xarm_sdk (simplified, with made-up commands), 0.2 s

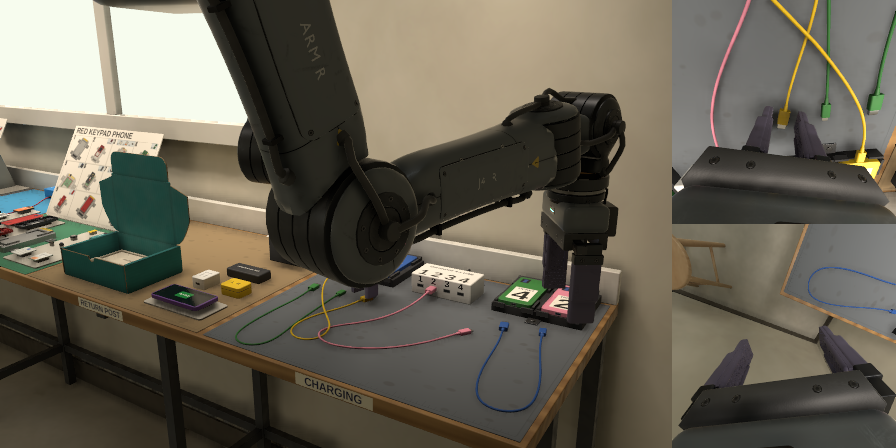R 385 75 214, 0 0 -100, 0 100 0, 94. L 139 551 28, 0 0 -100, -64 76 0, 32. Base. Camera 137 -654 526, -4 96 -29, 100 4 -3
right.set_servo_cartesian([384.9, 74.9, 214.0, 180.0, 0.0, 180.0])
right.set_gripper_position(850)
left.set_servo_cartesian([139.0, 550.8, 28.3, 179.9, -0.1, -139.9])
left.set_gripper_position(291)
base.move(0.0, 0.0, 0.0)

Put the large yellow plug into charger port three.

left.set_servo_cartesian([138.8, 551.3, 14.4, 179.9, 0.0, -139.9])
left.set_gripper_position(237)
base.move(0.1, 0.1, 0.0)
